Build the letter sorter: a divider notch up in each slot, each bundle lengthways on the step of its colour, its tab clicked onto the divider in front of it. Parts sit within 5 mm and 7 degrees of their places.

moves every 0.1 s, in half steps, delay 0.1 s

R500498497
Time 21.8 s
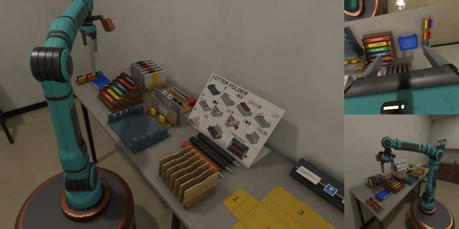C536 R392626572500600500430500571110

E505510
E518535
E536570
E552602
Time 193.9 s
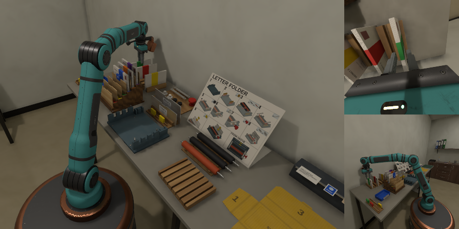C536 R457670632500600500442500581027

hold
R500496497
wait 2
R500482497
R500462497
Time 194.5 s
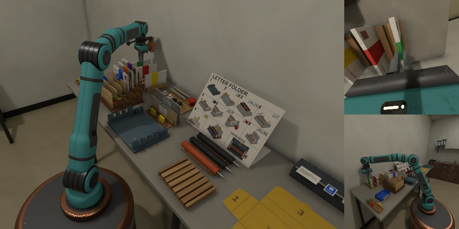C536 R457670632500600500442500581010

R500432497
R500408497
R500384497
R500372497
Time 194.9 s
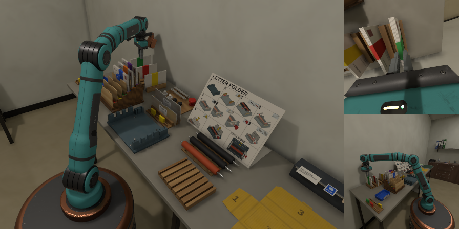C536 R457658632500600500442500581010

R500366497
R501366498
R501366498
R499368494500498500500
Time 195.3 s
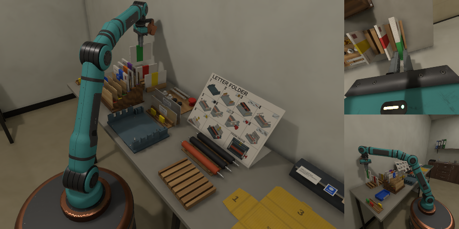C536 R457635632500600501442500582010

R493380475500490500500
R487400454500480500500
R480428433500470500500
R475452422500462500500
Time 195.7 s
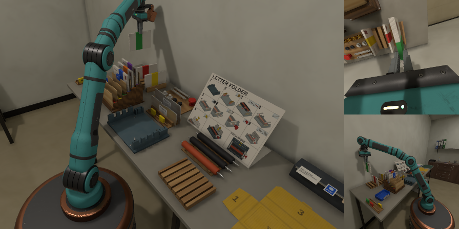C536 R455615628500600500436500577010

R473476418500456500500
R474486418500456500500
R476492418500456500500
R474494417500456500500
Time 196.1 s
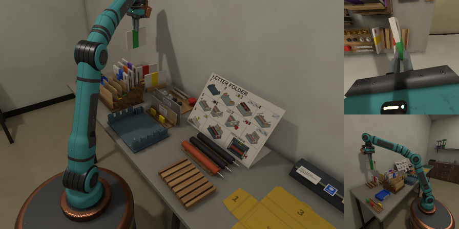C536 R451611614500600500418500558010

R474496417500454500500
R474498416500454500500
R474500417500456500500
R475500418500456500500
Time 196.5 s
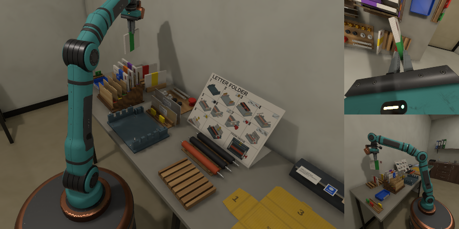C536 R446611599500600500405500533010

R473498418500456500500
R472498416500456500500
R472498417498456500500
R474498416500456500500
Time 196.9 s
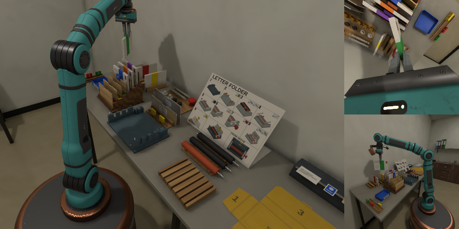C536 R441611585500600500400500506010

R476500419500454500500
R476500417500454500500
R474502416500456500500
R473502417500456500500
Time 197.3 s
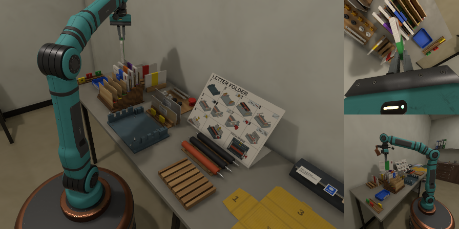C536 R437612571500600500403500478010

R475504417500456500500
R475508418500456500500
R476514423499458502500
R478522428499462502500
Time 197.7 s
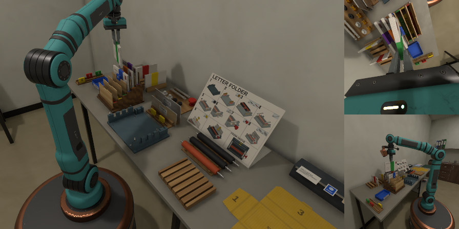C536 R432613557501600500412501452010

R484540449500470500500
R491558467500478500500
R498576489
R506580499500494500500
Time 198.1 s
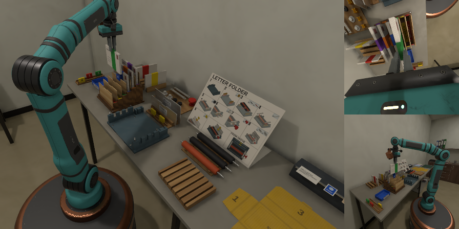C536 R430620549500600500422500438010

R507566504
R506544502
R503520500
R500508500
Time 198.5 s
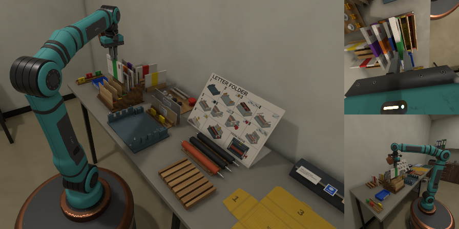C536 R431633549500600500423500436010

hold
hold
R500496497
R500498497
R500512497
